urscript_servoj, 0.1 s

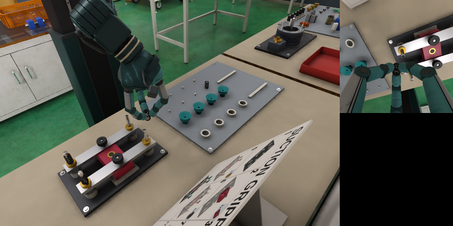R joints 34 15 99 37 -96 122, 452 -169 995, 0 0 -100, -82 -57 0, 11, tips 0 -14 151, 12 7 152, -12 7 152. Torso joints 835. Base. Camera 791 -424 1350, -53 53 -66, 74 67 -6
servoj([0.5891, 0.2693, 1.7273, 0.6480, -1.6748, 2.1257])
rq_move(236)
set_thumb([0.000, -0.014, 0.151])
set_index([0.012, 0.007, 0.152])
set_middle([-0.012, 0.007, 0.152])
set_torso([0.835])
set_base([0.000, 0.000, 0.0000])

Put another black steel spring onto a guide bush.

servoj([0.6173, 0.3066, 1.6791, 0.6515, -1.6799, 2.0965])
rq_move(255)
set_thumb([0.000, -0.008, 0.148])
set_index([0.003, 0.002, 0.147])
set_middle([-0.003, 0.001, 0.147])
